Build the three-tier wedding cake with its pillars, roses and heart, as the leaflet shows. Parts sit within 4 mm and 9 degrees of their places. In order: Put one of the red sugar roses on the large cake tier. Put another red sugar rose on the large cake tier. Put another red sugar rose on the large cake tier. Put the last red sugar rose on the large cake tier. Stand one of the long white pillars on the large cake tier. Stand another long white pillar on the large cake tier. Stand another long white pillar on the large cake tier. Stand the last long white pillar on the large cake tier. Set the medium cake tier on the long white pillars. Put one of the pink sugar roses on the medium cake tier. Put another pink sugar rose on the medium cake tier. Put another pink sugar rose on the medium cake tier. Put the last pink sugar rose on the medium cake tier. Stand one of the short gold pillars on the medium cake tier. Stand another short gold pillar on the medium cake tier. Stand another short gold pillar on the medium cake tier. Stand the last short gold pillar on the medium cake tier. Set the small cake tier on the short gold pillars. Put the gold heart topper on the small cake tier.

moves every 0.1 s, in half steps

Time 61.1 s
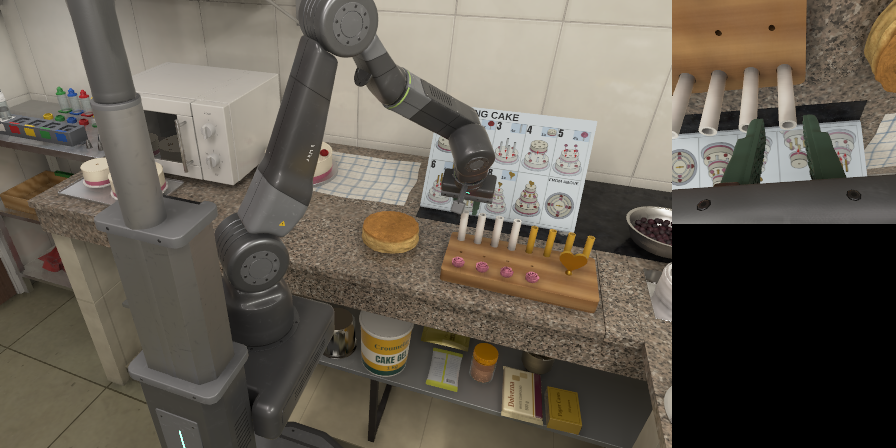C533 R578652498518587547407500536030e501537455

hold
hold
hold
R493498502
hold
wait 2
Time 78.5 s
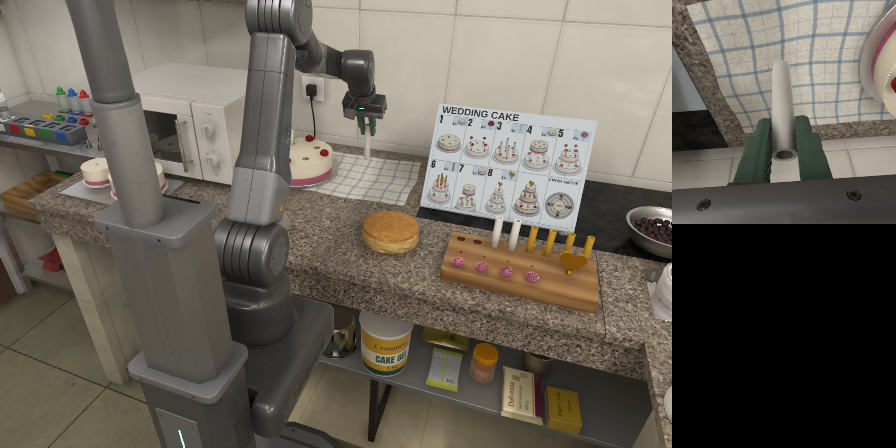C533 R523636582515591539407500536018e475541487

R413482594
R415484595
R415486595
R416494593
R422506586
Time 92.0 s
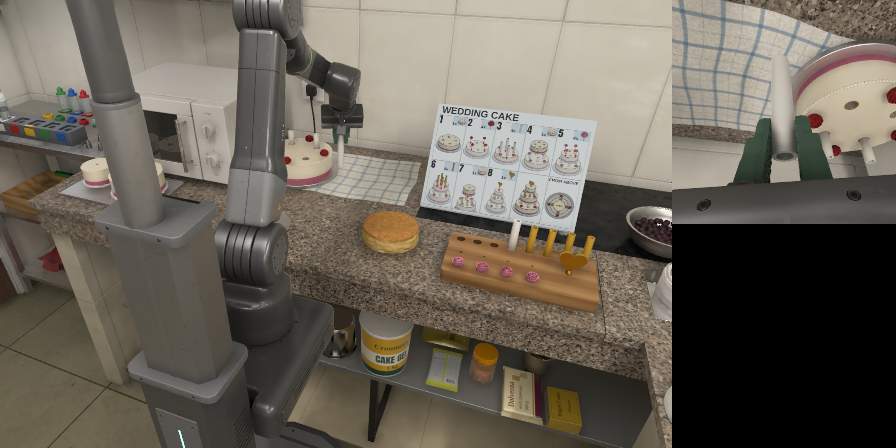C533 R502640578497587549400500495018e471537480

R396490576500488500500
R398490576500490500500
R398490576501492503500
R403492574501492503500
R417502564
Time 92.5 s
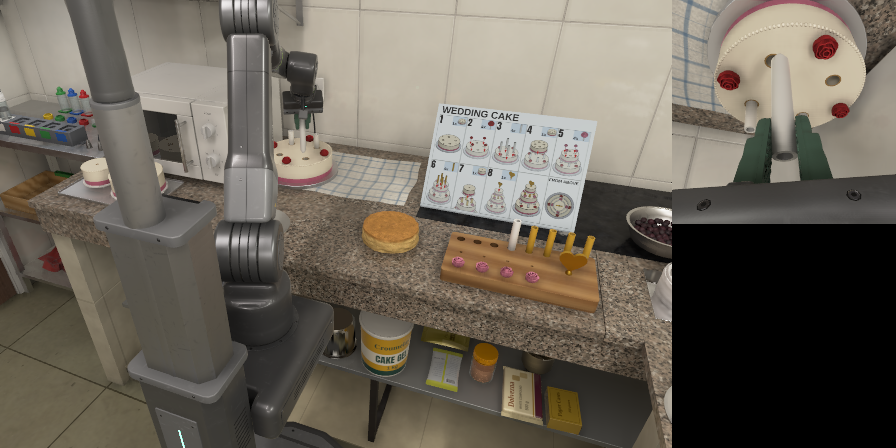C533 R474638600492587548401499485018e461543492

R434514548
R462522528502498501500
R486524510
R497514501
hold
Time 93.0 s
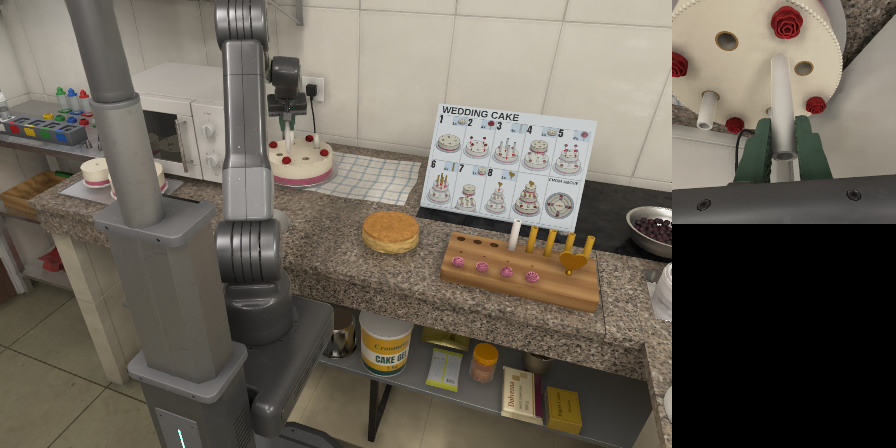C533 R464644608491587549401499484018e457547499

hold
R503498497
hold
hold
R503498497
R504498495
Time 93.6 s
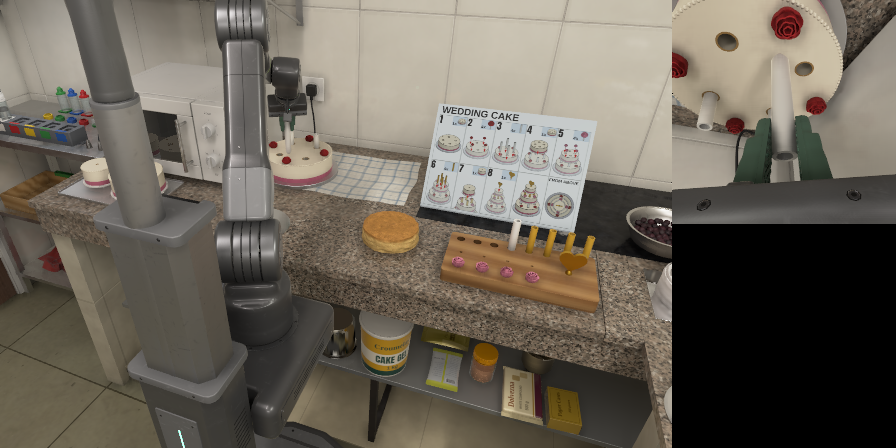C533 R464644608491587549401499484018e457547499

R504498495
hold
hold
R492498504
R484498512
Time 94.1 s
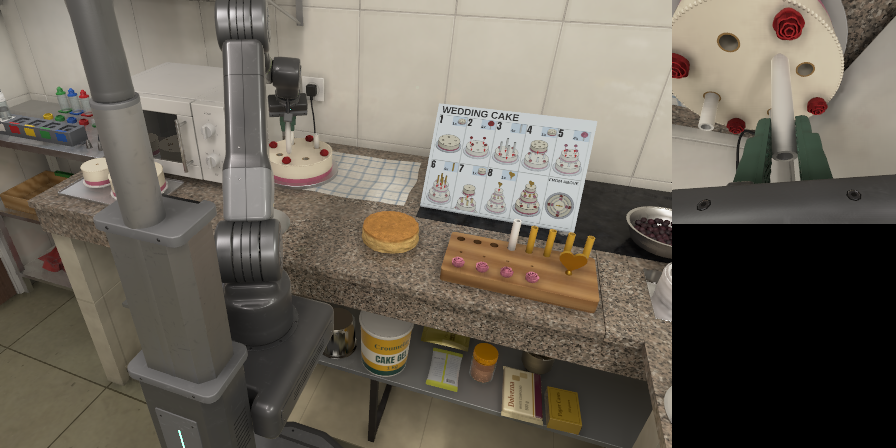C533 R464644608491587549401499484018e457548499

R474500523
R467500531
R468508528
R477518518
R489534507
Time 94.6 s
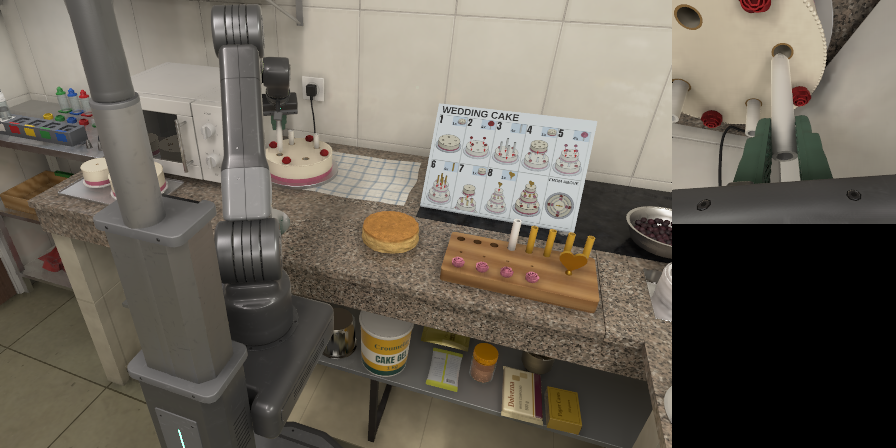C533 R457646615491587548401499484018e453552505

R498550499
R501558498
R503556497
R501544496
R501532496
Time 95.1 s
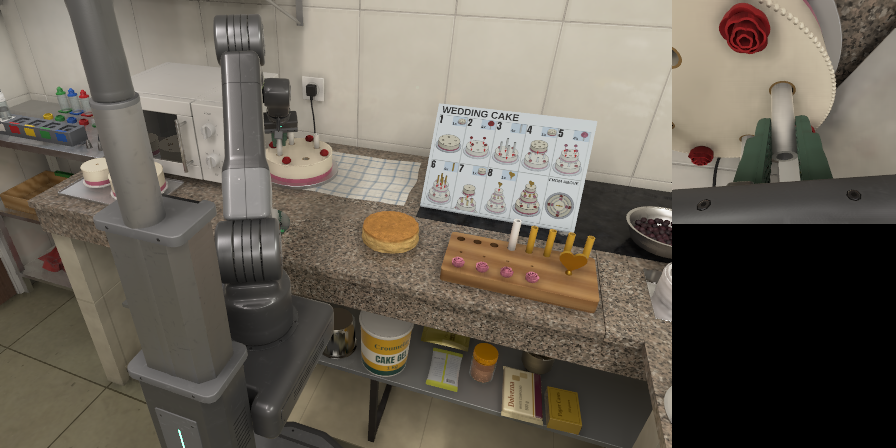C533 R456661615491587549401499484018e453557510

R501516498
hold
hold
R501498496500500500512
hold
hold
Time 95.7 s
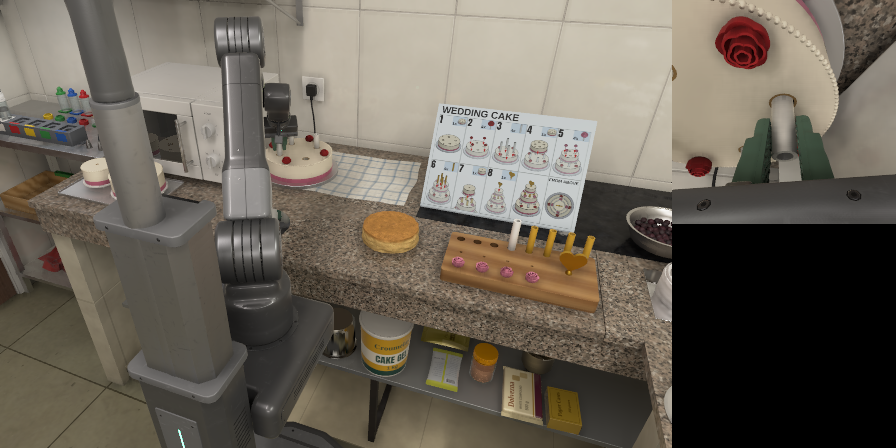C533 R456663615491587548401499484029e453558511

hold
R501496498
R501490498
R501482498
R501468498
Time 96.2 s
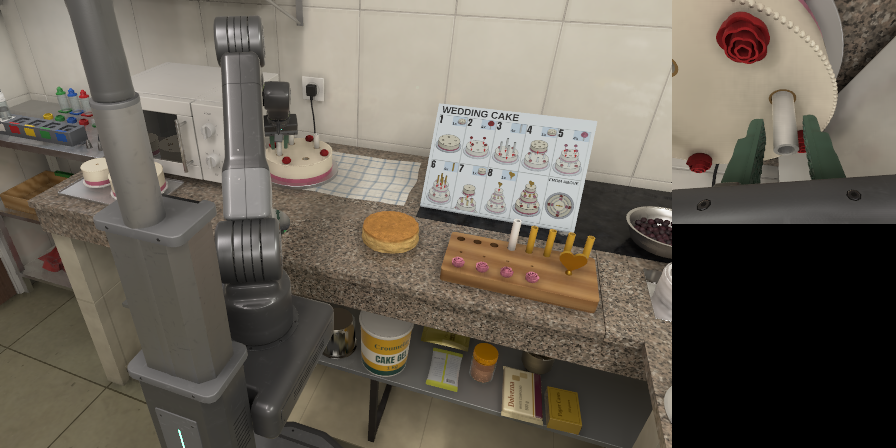C533 R456661615491587549401499484030e453558511

R504454495
R515440486
R532438472
R560454452500502500500
R583476432498504499500
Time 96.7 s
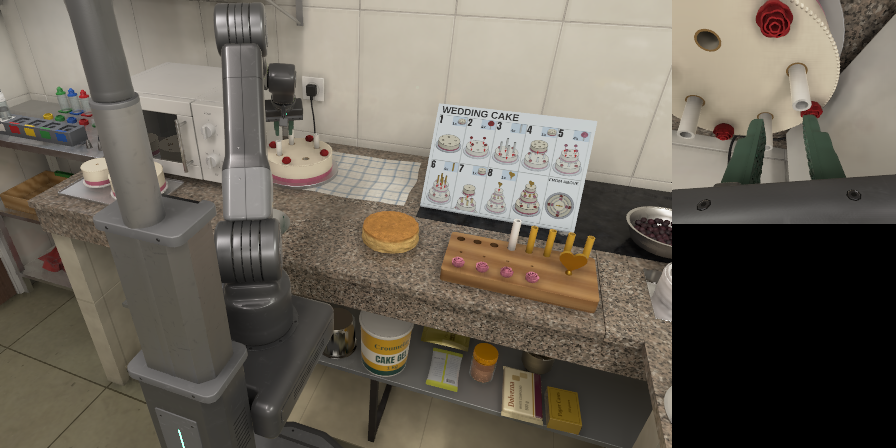C533 R463648610492587549401499485030e457550502

R594490423496506501500
R597496420496506501500
R600498418496508501500
R600498418496510499500
R598500418494510498500
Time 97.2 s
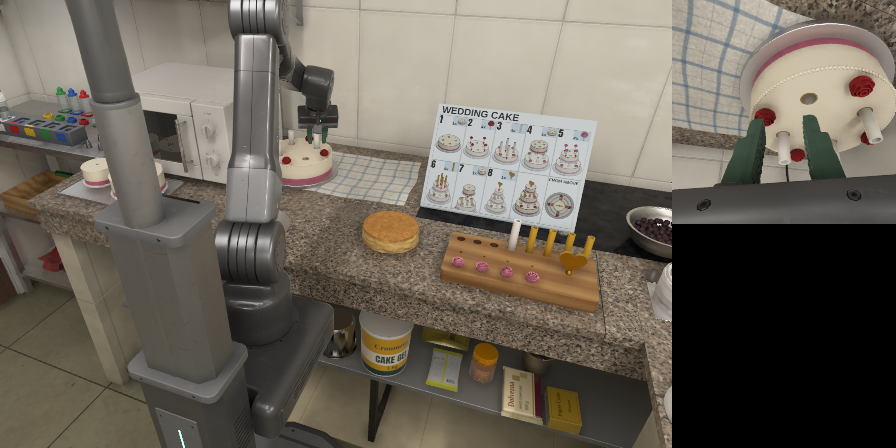C533 R490647588495589546400498492030e467541489

R598500418494510500500
R600498418494512500500
R598498418494514500500
R598498418492514499500
R598498418492514499500
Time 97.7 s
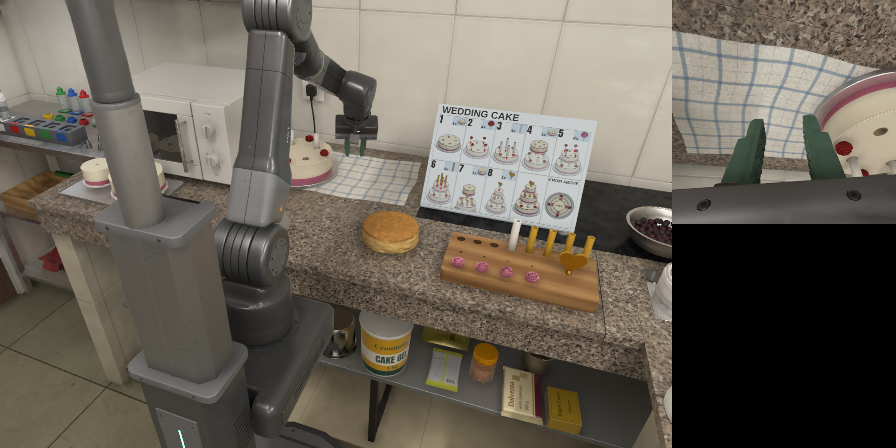C533 R518647565499591541400498503030e477537479

R598500418492514499500
R598500418494514500500
R598498418494514500500
R598498418492514499500
R597498420492514499500
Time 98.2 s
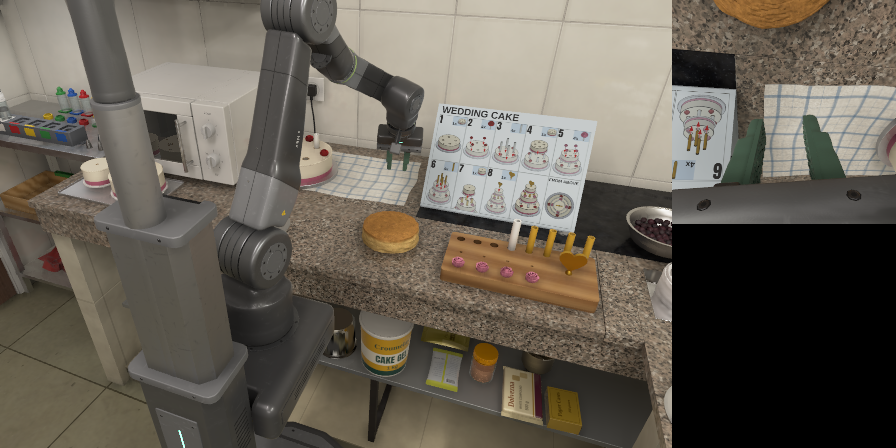C533 R545647542503594535401497517030e487537472

R597498420492514499500
R598498418494512498500
R598498418494512498500
R596498417494512500500
R595498419494510500500
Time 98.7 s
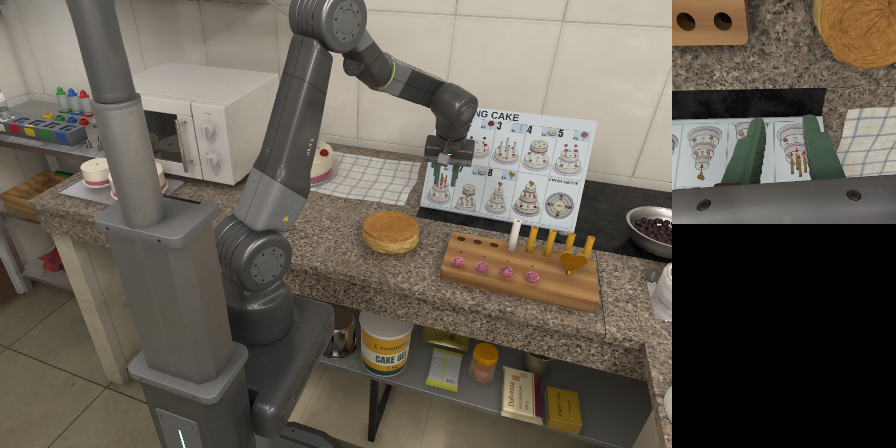C533 R572647520507595529404498528030e499539467

R597498420494508498500
R595498419496508499500
R593498420496508499500
R590500424496506499500
R578510435
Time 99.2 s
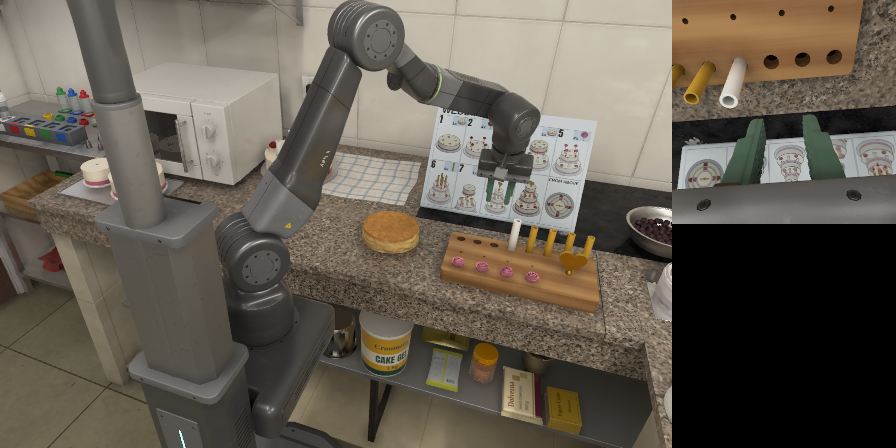C533 R597647500509596525406500534030e515546462

R558520449
R533524471
R512524489
R501514498
R498504499500502500500
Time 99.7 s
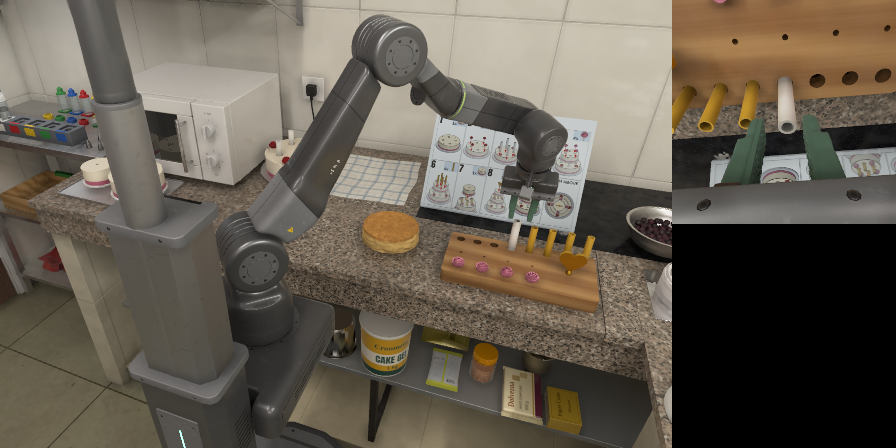C533 R608653490509597524406500535030e523551461

hold
hold
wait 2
R496496501
R493496502
hold
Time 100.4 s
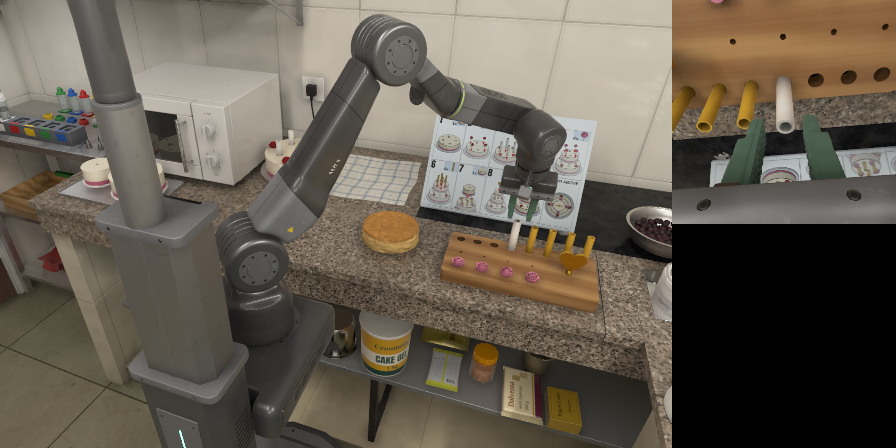C533 R608653491509597524407500536030e522550461

hold
hold
R500504506
R503508516
R507516525
R509524526
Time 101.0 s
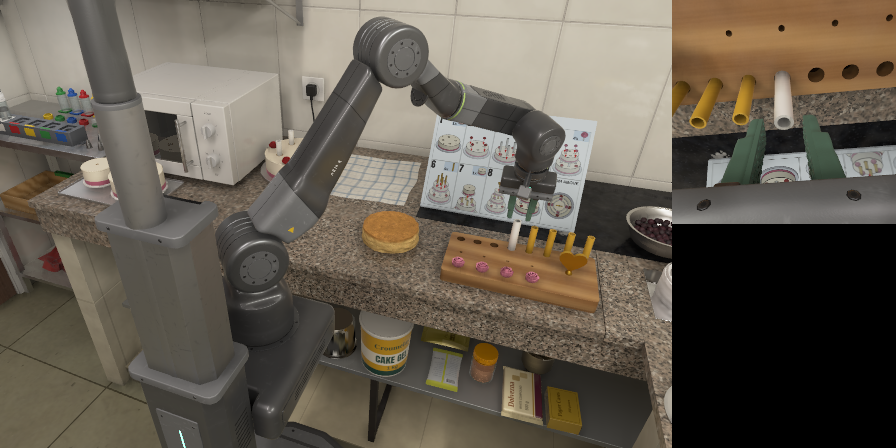C533 R609655494509597524407500536030e524552463

R503536516
R499542504
R496538499
R498528499
R498514499
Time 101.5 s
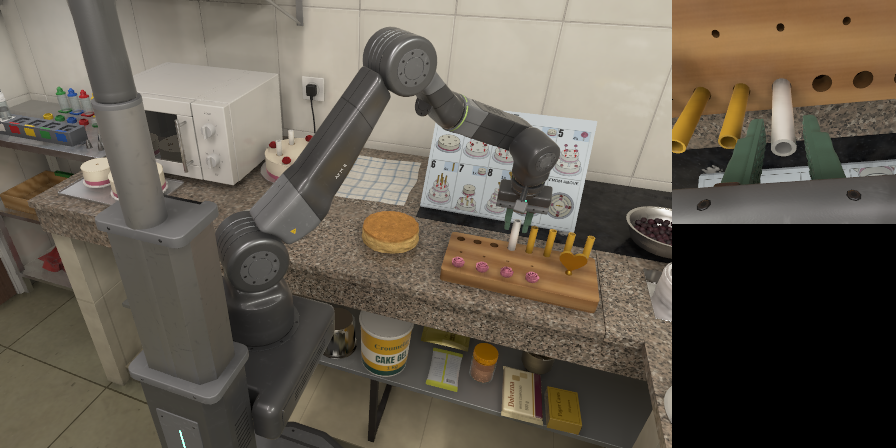C533 R610665496509597524407500536030e528557466

hold
hold
R496498499501500498483
hold
R498498499
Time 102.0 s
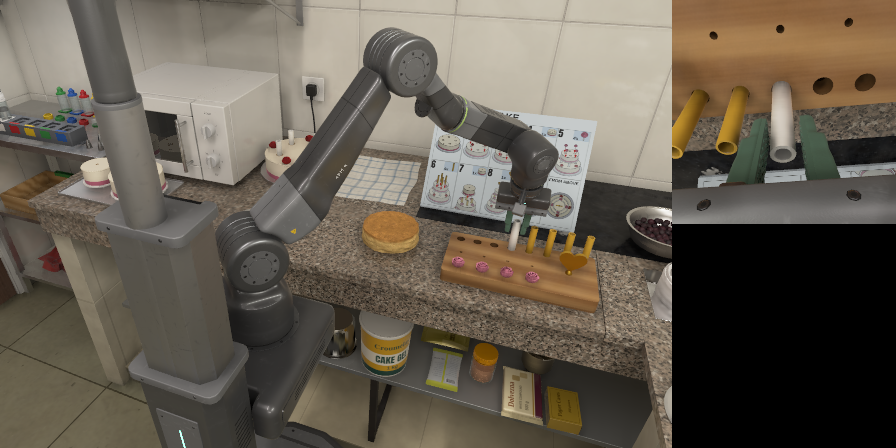C533 R610666496510596525407500536018e528557466

hold
hold
hold
R496498499500500500493
R496498499500500500504
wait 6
R499490497
R499478497
R498460499
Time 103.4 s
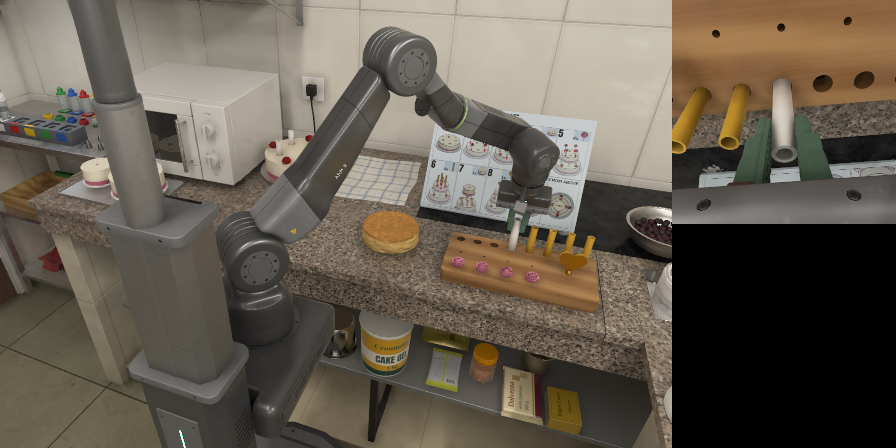C533 R610664496509597524407500536018e528556465

R495446503
R482434511
R465432524
R439450548
R415472569
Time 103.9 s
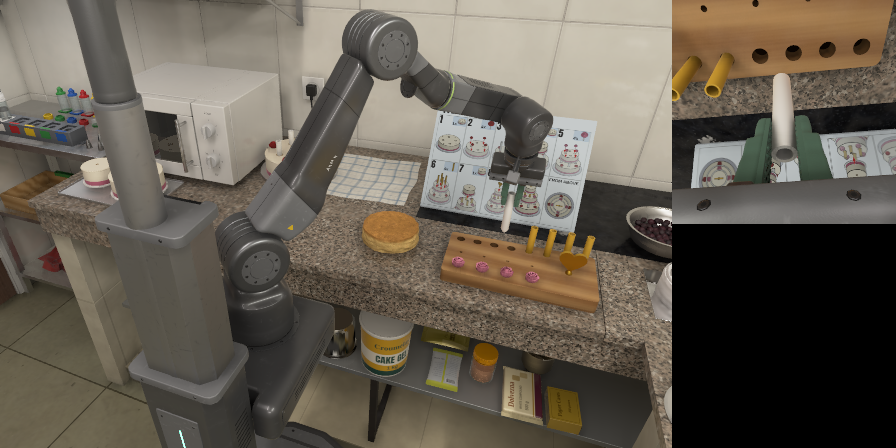C533 R602648502510596525407500536018e517548465

R404484578
R399490579
R399492579
R399490581
R399490581
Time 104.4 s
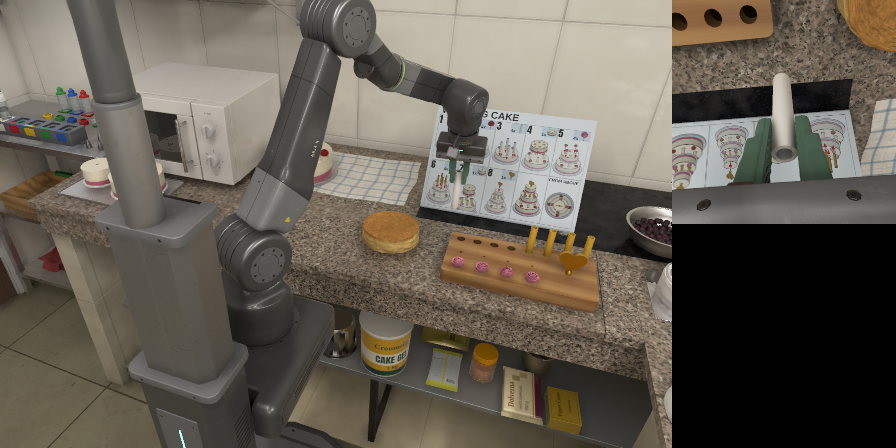C533 R575645525510597524407500536018e500541471

R399490581
R399490581
R399490579
R399490579
R399490579
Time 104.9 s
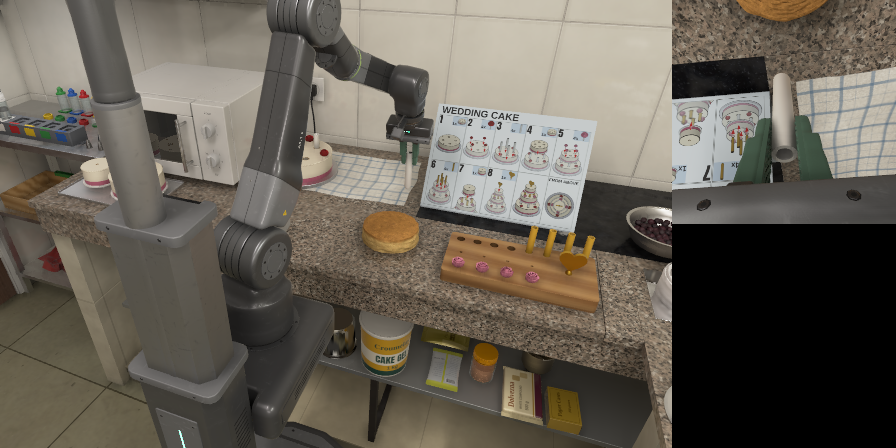C533 R548643548510597524407501536018e486539477

R399492581
R401492580
R401490580
R401490580
R399490579
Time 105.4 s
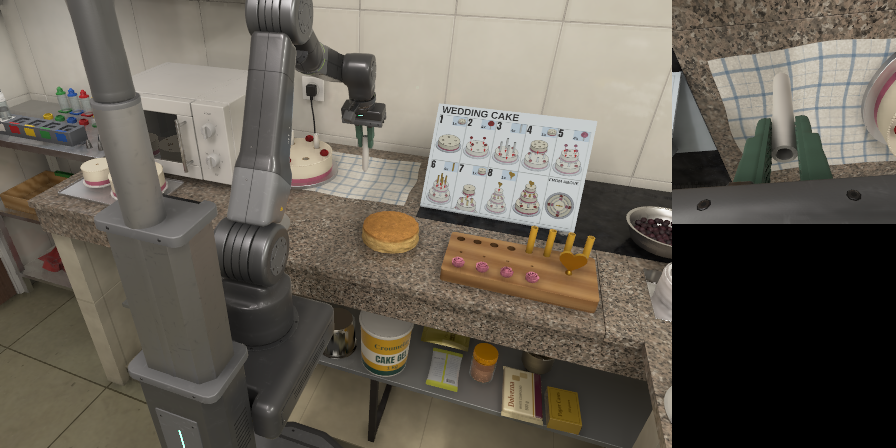C533 R523641569510597524407501536018e475540485

R399490579
R401490580
R401492580
R403492580
R406492577
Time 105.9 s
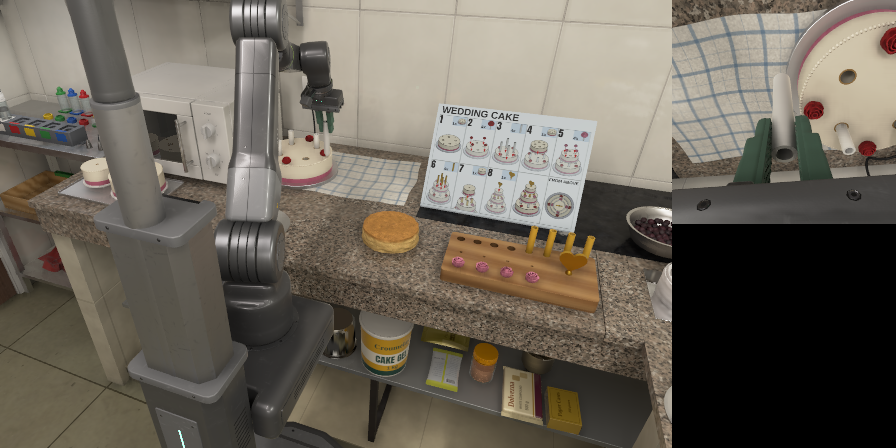C533 R492639594510597524407501536018e465546497

R418502566
R435514551
R464524528
R486526510
R498514499
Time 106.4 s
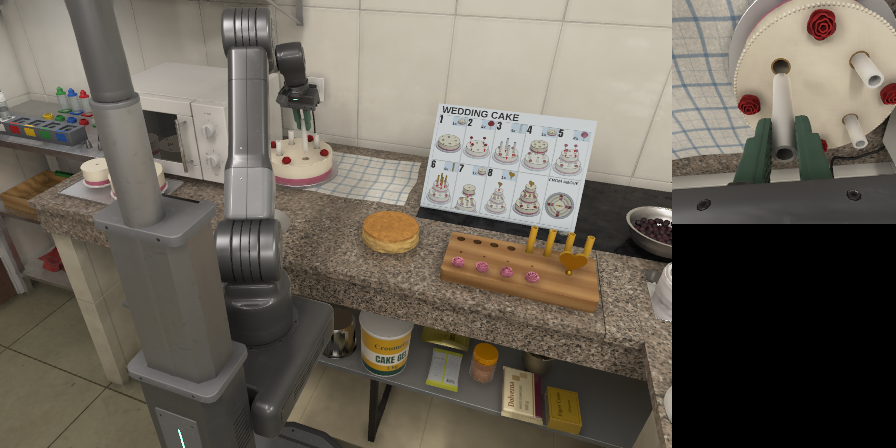C533 R478643606510597524407501536018e458554507

hold
hold
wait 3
R503498497
R506498496
hold
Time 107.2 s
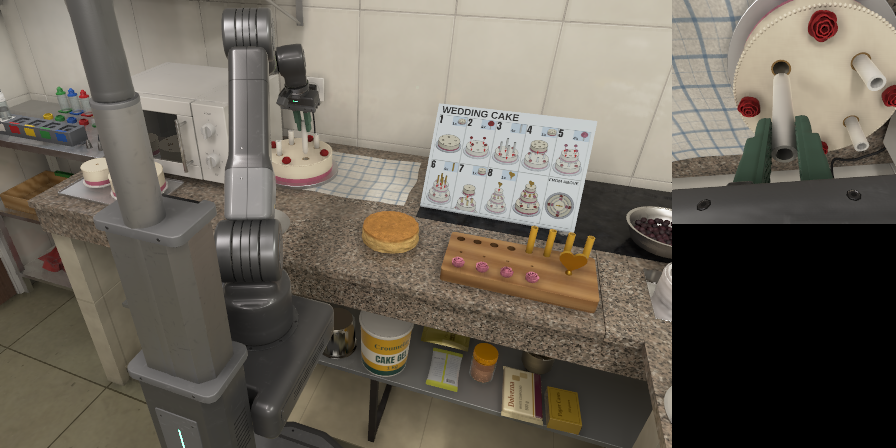C533 R478644606510596524407500536018e458554506

hold
hold
R499512497
R498526499
R500540500
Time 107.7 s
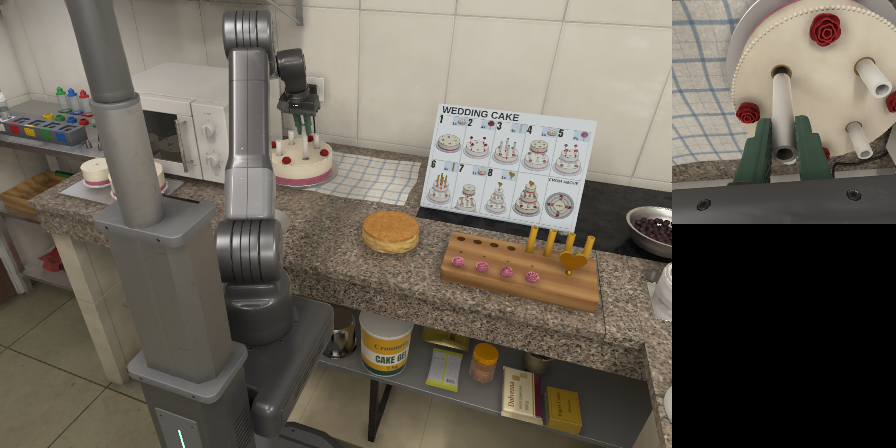C533 R478648606510597524407500536018e458554508

R501550498
R501556496
R501554496
R501542498
R501530498
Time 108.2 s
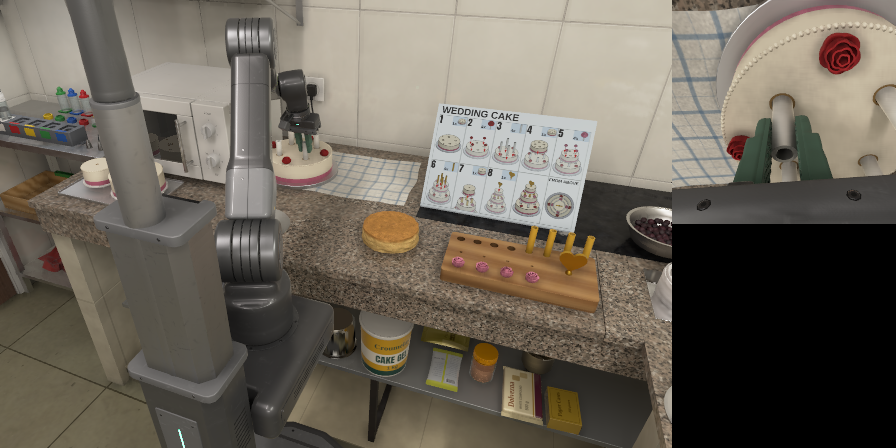C533 R478662606510597524407500536018e458559512

R501516496
hold
hold
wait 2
R501498498500500500512
hold
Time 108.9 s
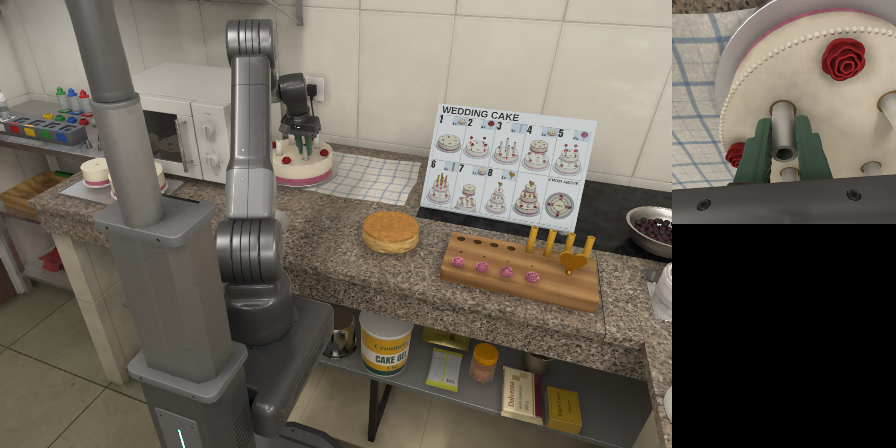C533 R478664606510597524407500536018e458560513

hold
hold
R501496498
R501490498
R501478498
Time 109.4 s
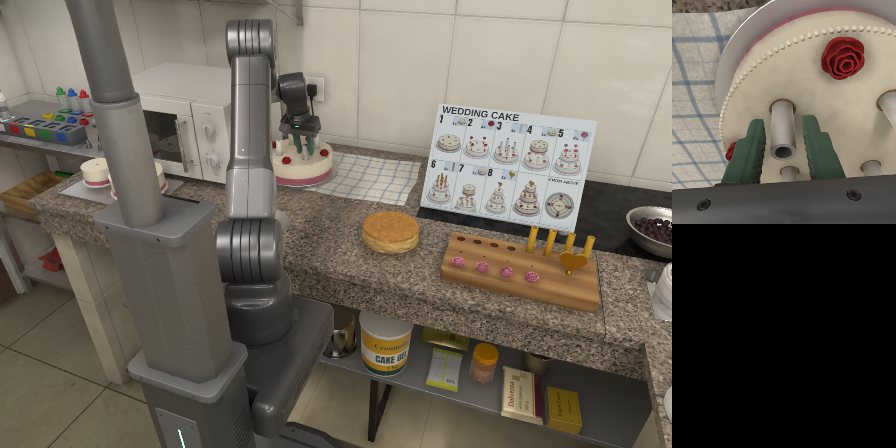C533 R478663606510597524407500536030e458560513

R501464496
R499446496500500500540
R495418496500500500540
R489392494503500499540
R476382488503500499540
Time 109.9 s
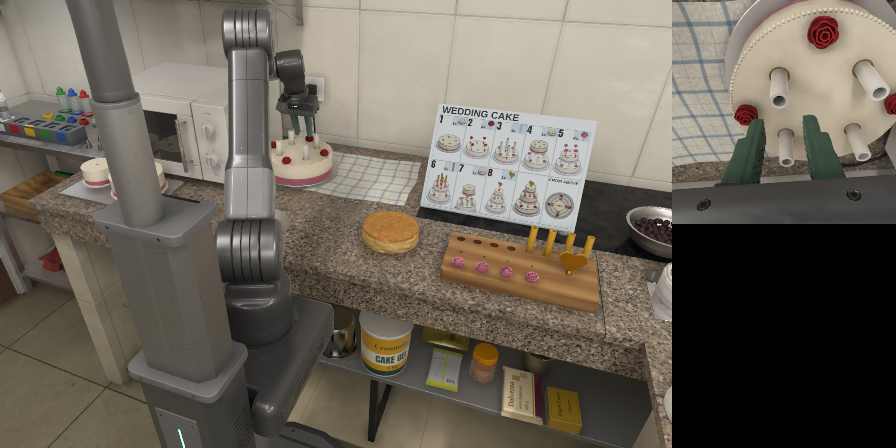C533 R477644606510596525407500536030e458553506

R461386483503500499540
R444400478503500499540
R429412473504500499540
R416428467504500499540
R403444461505500497500
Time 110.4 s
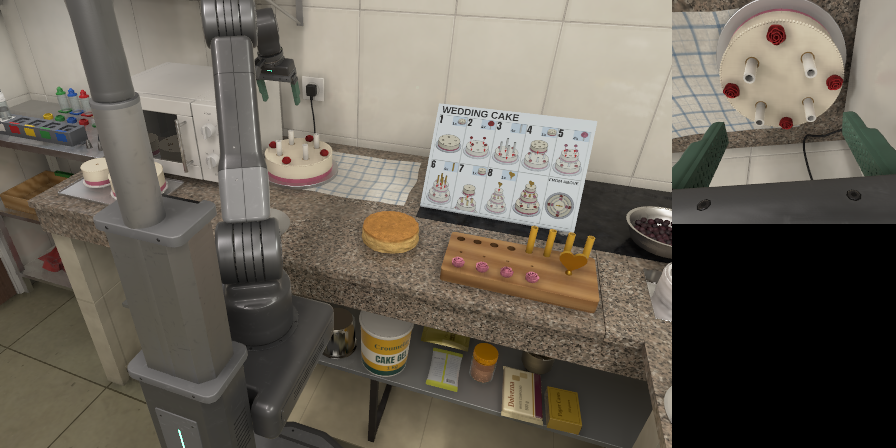C533 R460618599511595528407500536103e451543492

R393458460505500497500
R388468458507500498500
R388480458507500498500
R386492455507500498500
R384506456507500498500
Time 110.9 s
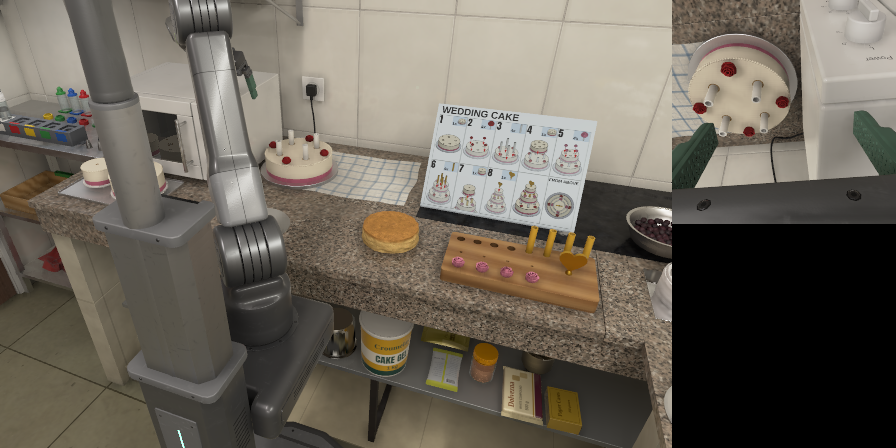C533 R428611588514593534407501536110e441539480

R383516458507498498500
R386526463507498498500
R386532470506500500500
R385536478506500500500
R385538486507500498500
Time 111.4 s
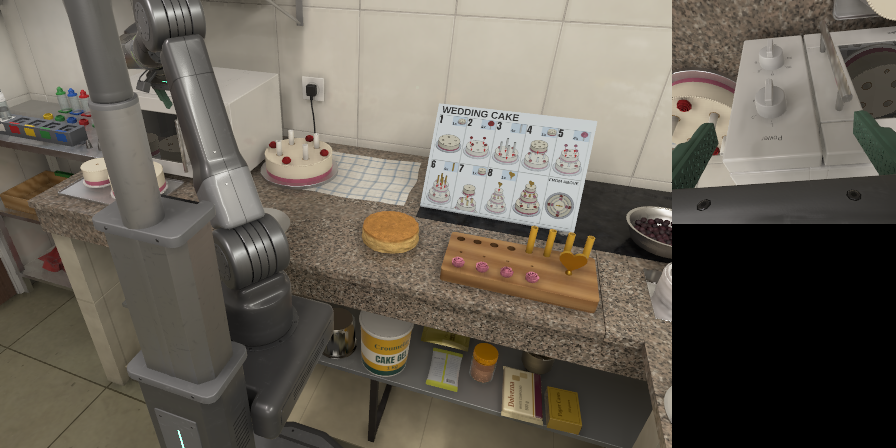C533 R395619580516590540407501536110e428541478

R384540496507500498500
R386544503506500500500
R388550508504500499500
R393556512504498499500
R404570511504498499500
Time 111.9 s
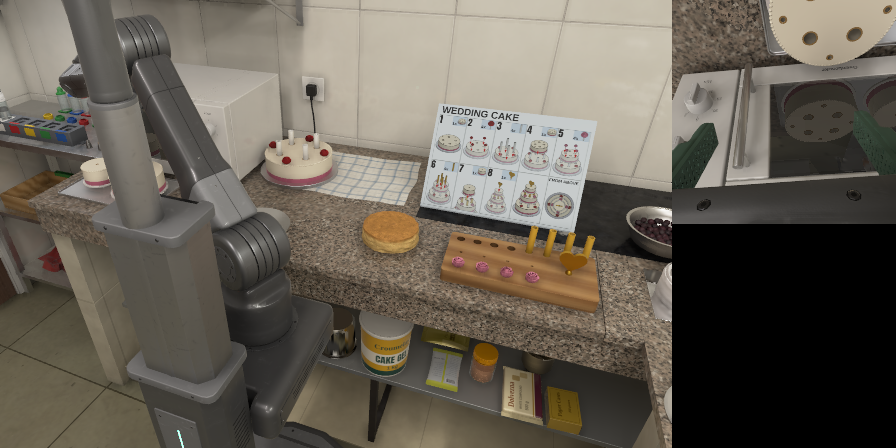C533 R366630581518588544407501536110e407555485

R422580509
R448584506502500501500
R470576503
R487554500
R498532499502500501500
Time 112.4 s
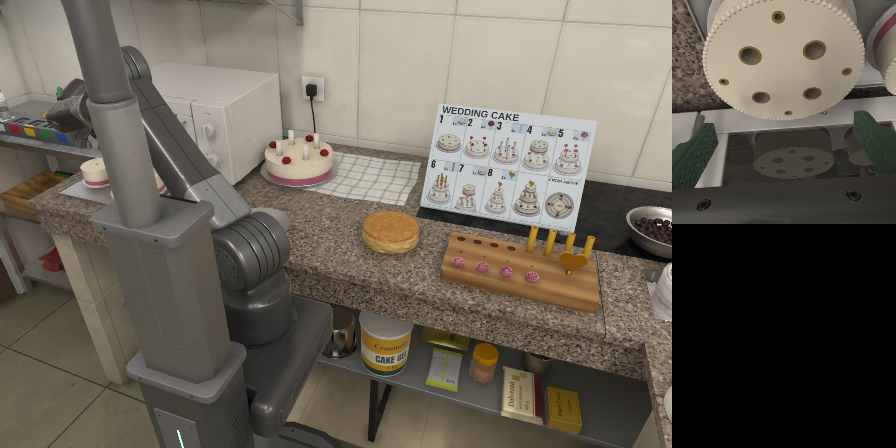C533 R350653583518587546407501536110e395569491

R503514499
hold
hold
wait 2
R502498501
hold
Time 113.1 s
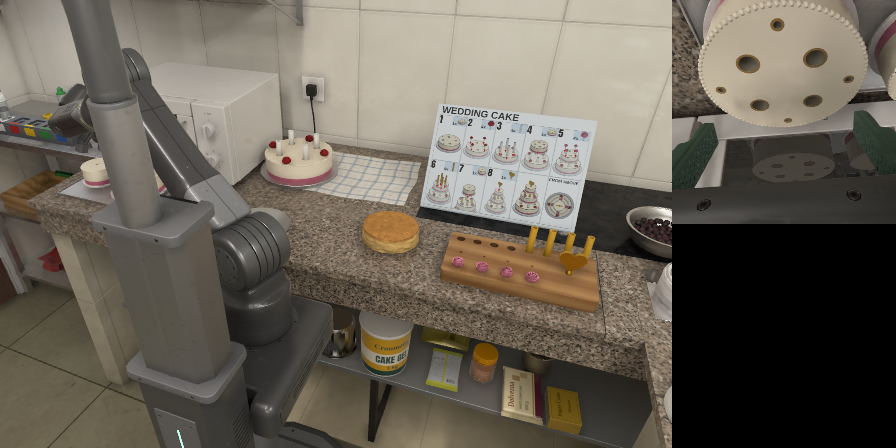C533 R350655584518587547407500536110e394570491

hold
R506500508
R510506522
R515514538
R520520550500498500500
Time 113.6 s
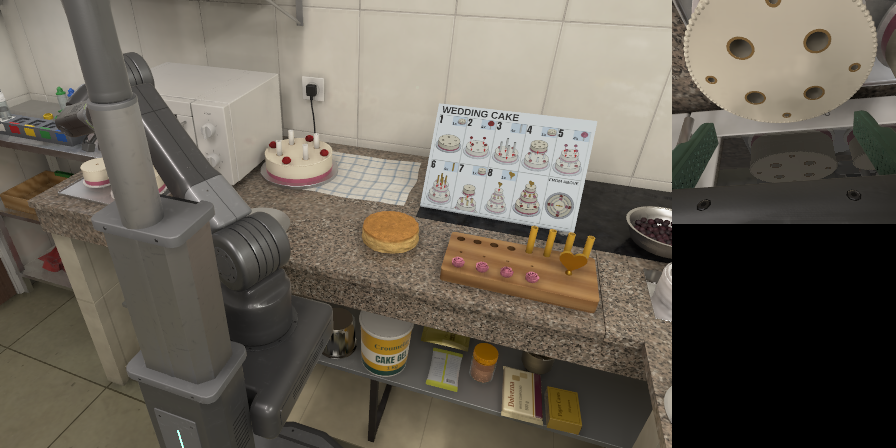C533 R352657590518587547407500536110e394573495

R522522555
R523528553
R516536543
R510544526
R504536506
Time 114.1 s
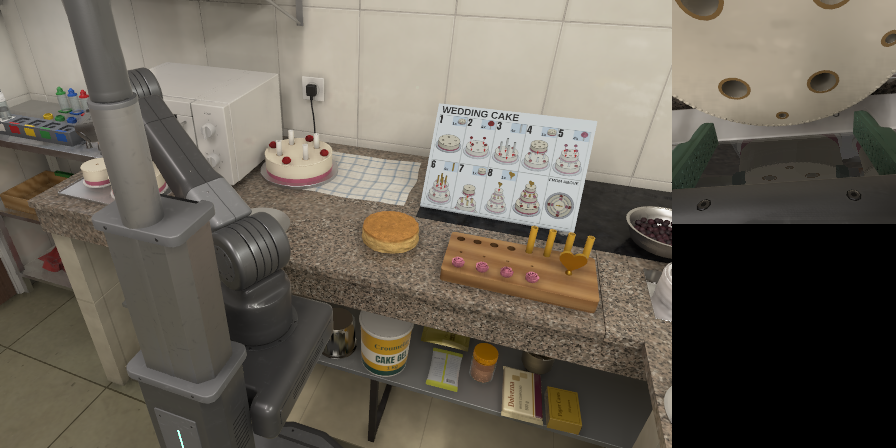C533 R356668602518587546406501535110e394583503

R497520489
R491506474
R490500465
R489500463
R489500463
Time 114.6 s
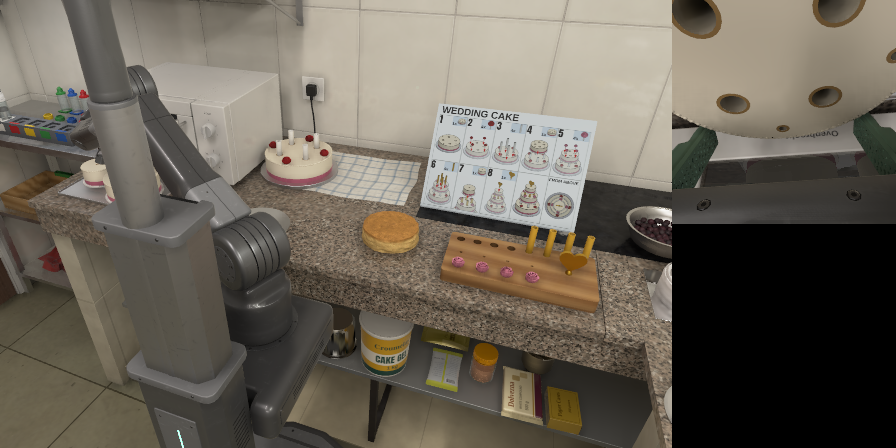C533 R353669595518586547406500535110e393581501

R489500467
R492500472
R496492486
R500482494
R495466482
